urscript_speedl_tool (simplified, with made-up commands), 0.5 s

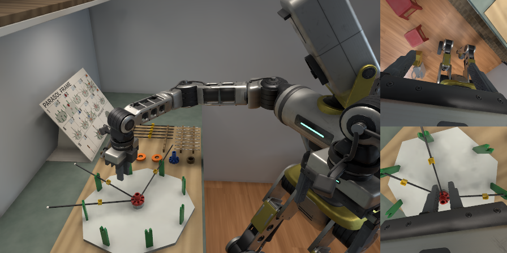R -201 578 646, -9 100 4, 39 0 92, 20. L 258 379 315, 0 100 0, -43 0 90, 110. Base. Camera 701, 2 52 86, 100 -3 0

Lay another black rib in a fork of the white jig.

right: speedl(in_tool([0.006, 0.246, -0.028, 0.02, -0.16, -0.24]), a=5)
right: rq_move(208)
left: speedl(in_tool([0.000, 0.000, 0.000, 0.00, 0.00, 0.00]), a=5)
left: rq_move(0)
set_base([0.000, 0.000, 0.000])
